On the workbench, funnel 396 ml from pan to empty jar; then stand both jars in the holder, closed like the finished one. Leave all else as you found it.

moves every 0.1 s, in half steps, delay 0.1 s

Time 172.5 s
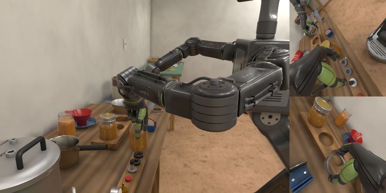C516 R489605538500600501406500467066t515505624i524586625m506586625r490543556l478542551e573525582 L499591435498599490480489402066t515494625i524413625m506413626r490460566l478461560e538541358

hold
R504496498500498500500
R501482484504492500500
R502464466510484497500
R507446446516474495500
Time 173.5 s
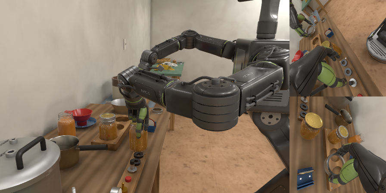C516 R492587516502598519429515431066t515505624i524586625m506586625r490543556l478542551e564515573 L499591435498599490480489403066t515494625i524413625m506413626r490460566l478461560e538541358

R512474413501440490500e457514450
R512482419497440490500
R512492423494440490500
R512498425490442493500
R511510431486442493500
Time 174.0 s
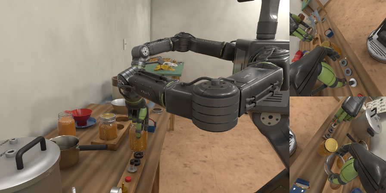C516 R494582493500598519479519404066t515505624i524586625m506586625r490543556l478542551e552519559 L499591435498599490480489403066t515494625i524413625m506413626r490460566l478461560e538541358

R511520435484444495500
R509526443482450495500e473548445
R508526456482458497500e477542449
R506522468486468499500e486534461
R505516478490478499500
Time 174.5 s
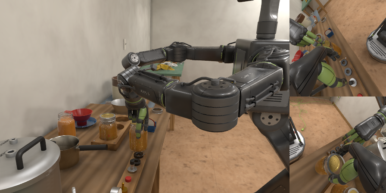C516 R495587477500600505522505403066t515505624i524586625m506586625r490543556l478542551e545531545 L499591434498599490480489402066t515494625i524413625m506413626r490460566l478461560e538541358

R503506490
R504502498498498500500
hold
hold
hold
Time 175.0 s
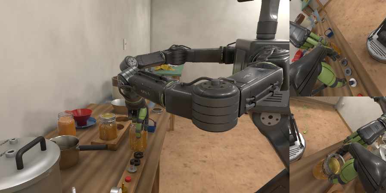C516 R496590474500600500532500405066t515505624i524586625m506586625r490543556l478542551e543535542 L499591435498599490480489403066t515494625i524413625m506413626r490460566l478461560e538541358

hold
hold
R502496504
hold
hold
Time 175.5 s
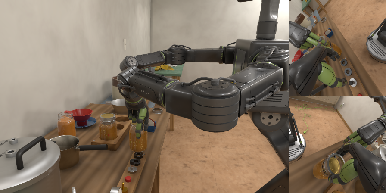C516 R496590474500600500532500405066t515505624i524586625m506586625r490543556l478542551e544534542 L499591435498599490480489403066t515494625i524413625m506413626r490460566l478461560e538541358

R502498502
hold
L492490502502496498500t500512500i500488500m501488499
L474476503506488494500t500518499i499484500m501481500
L452458504509480488500t500515498
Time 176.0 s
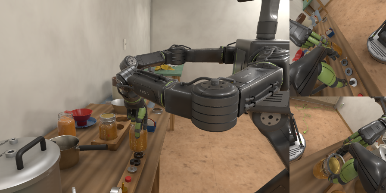C516 R496590474500600500532500405066t515505624i524586625m506586625r490543556l478542551e544534542 L498590435499600491483491402081t515501625i524405626m506406626r490460566l478461560e538541358

L432444505515472481500i500494498
L422440510519464477500m500498499
L425446512521456475500i500498499
L437458515523452473500t500501500e483496525
L453474516525450471500e491504514
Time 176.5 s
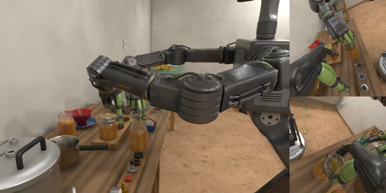C516 R496590474500600500532500405066t515505624i524586625m506586625r490543556l478542551e544534542 L481577437518598507510505401096t515512623i524398626m507394625r490460566l478461560e532540366

L467492518525450471500e502516502
L479504521525450471500e508522494
Rt503532496i498483499 L489514523525450473500e519526481
L499524522525450473500e523528475
L511534523525452471500e531530470
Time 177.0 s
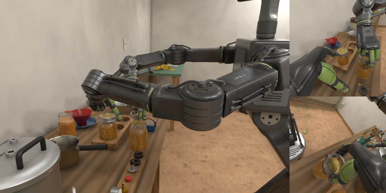C516 R496590474500600500532500405066t516505624i524586625m506586625r490543556l478542551e544534542 L473576445533583545562517423096t515512623i523398626m507394625r490460566l478461560e533543365

L523546527525452471500e534530468
Rt501533495 L540560530525452471500e540530466
L556578531525452473500e542530466
L564584529523456475500e537522472
L565578525517464479500
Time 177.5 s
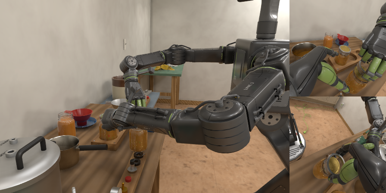C516 R496590474500600500532500405066t516506624i524586625m506586625r490543556l478542551e544534542 L482592453526560575592508461096t515512623i523399626m507394625r490460566l478461560e543551356

L553562521513474485500
L539546518509482490500
L525528511506488494500
Rt501532496 L512508505
hold
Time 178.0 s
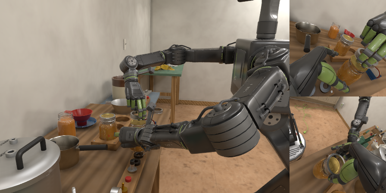C516 R496590474500600500532500405066t516506624i524587625m506586625r490543556l478542551e544534542 L492605457517550585598500480096t515512623i523399626m507394625r490460566l478461560e546552354

L502496502
hold
hold
hold
Rt501533495 L500496504
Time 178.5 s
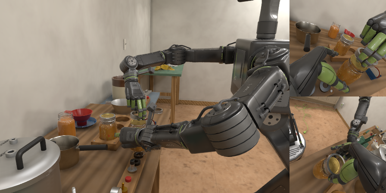C516 R496590474500600500532500405066t516505624i524586625m506586625r490543556l478542551e543534542 L493605457517550585598500480096t515512623i523399626m507394625r490460566l478461560e545552354

hold
hold
hold
L507504518
L510514536
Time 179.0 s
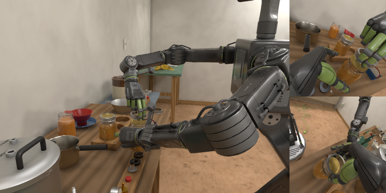C516 R496590474500600500532500405066t516506624i524586625m506586625r490543556l478542551e544534542 L492606458517550585598500481096t515512623i523399626m507394625r490460566l478461560e545552354

L510520544
Rt501532496 L510522542
L510520540
L510518538
L510516534
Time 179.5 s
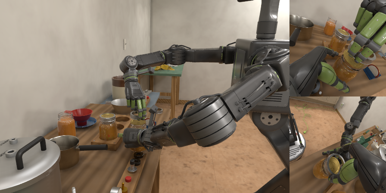C516 R496590474500600500532500405066t515506624i524586625m506586625r490543556l478542551e544534542 L495611469517550585598500480096t515512623i523399626m507394625r490460566l478461560e537552362

L507514528
Rt501533496 L505508518
hold
hold
Rt502535495i498482498m500484497
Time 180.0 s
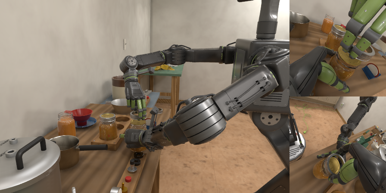C516 R496590474500600500532500405066t515505625i524586625m506586625r490543556l478542551e543534542 L496614473517550585598500480096t515512623i523399626m507394625r490460566l478461560e534553367

Rt502538494i498481498m500483496 Lt500495501i500503499m500507500
Lt500488501i500509499m500513500
Lt500487501i500510500m500513500
Lt500487500m500512500
Lt500495500i501506500m500505500
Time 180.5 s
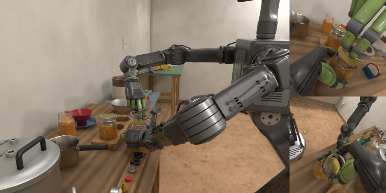C516 R496590474500600500532500405066t515505625i523586625m506586625r490543556l478542551e543534542 L496614473517550585598500480078t515500624i523408625m507407625r490460566l478461560e534553367

Lt500494500i500503500
Rt502537494 Lt501480500i500508500m500509499r500499498l501500498
Lt502466497i499515500m499516498r500500497
Lt502462496i499517500m499518498r500500497l501500497
Lt502462495i499519500m499520498r500500497
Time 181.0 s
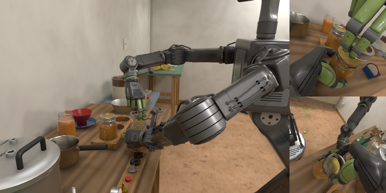C516 R496590474500600500532500405066t515505624i523586625m506586625r490543556l478542551e543534542 L496614473517550585598500480072t515497624i524410625m506409625r490460564l479461558e534553367

Lt502464496m500518498r500500497l500500498
Lt503465496i499517500r500500497l500500498
Lr500500497l500500498
R504498502498500502500t502536495i498482498m500484497 Lt503462494i499518499m500518497r500500497l500499498
R504500506490500506500 Lt503462495r500499497l500499498
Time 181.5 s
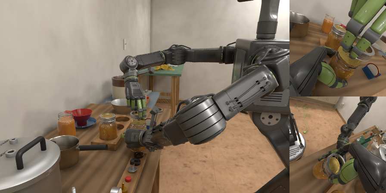C516 R496590474500600500532500405066t515505624i523586625m506586625r490543556l478542551e543534542 L496614473517550585598500480072t515497625i524410626m506410625r490460560l479460554e534553367

R506500508480500509500
R506502510475500511500 Lt502465496i498517500m500517498l500499498
R506504510475500513500 Lt502466496i498516499r499499499
R506508508481500511500
R506512506486500507500
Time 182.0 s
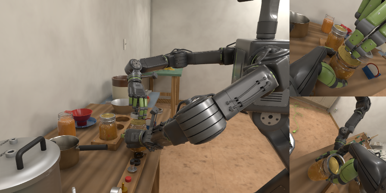C516 R496591475490598481532485406066t515505625i523586625m506586625r490543556l478542551e548540551 L496614473517550585598500480072t515497624i523410626m507410625r490459557l478459551e534553367

R504512502492500502500 Lt503467497i499515500m500516498r500498499
R502508500 Lt502468497m500515498
R500502496502500500500 Lt502469497
R500502494504498498500
R500500494508498496500 Lt503468497
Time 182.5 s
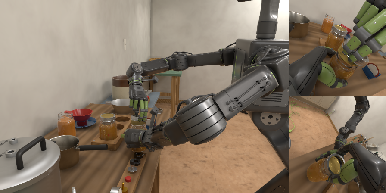C516 R496593475489597478533483407066t515505625i523586625m506586625r490543556l478542551e549544553 L496614473517550585598500480072t515497624i523410626m507410625r490457556l478459551e534553367

R500500494514500495500
R500502494516500493500e485476471
R500504494516500493500
R500502496516500493500
R500502498516500493500
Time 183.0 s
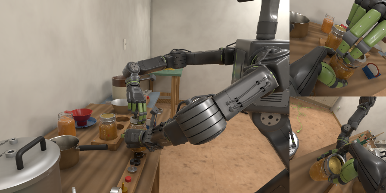C516 R496595473495599490533492406066t515505625i523586625m506586625r490543556l478542551e546540546 L496614473517550585598500480072t515497625i524410626m507410625r490457556l478459551e534553367

R502502500512502495500
R502502500508500498500
R502504502506500498500
R502504504
R504502502
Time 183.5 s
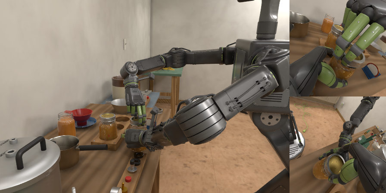C516 R495596473499600499532500405066t515505625i523586625m506586625r490543556l478542551e544538541 L496614473517550585598500480072t515497625i524410626m507410625r490457556l478459551e534553367

R504502502t503537494
hold
hold
hold
Rt503536495
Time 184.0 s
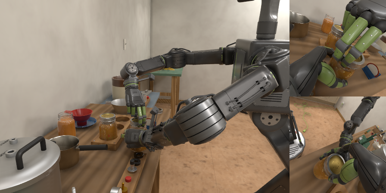C516 R496597473499600499532500405066t515505625i523586625m506586625r490543556l478542551e544538541 L496614473517550585598500480072t515497625i524410626m507410625r490457556l478459551e534553367

hold
hold
R502498502498500502500
R504500502
hold
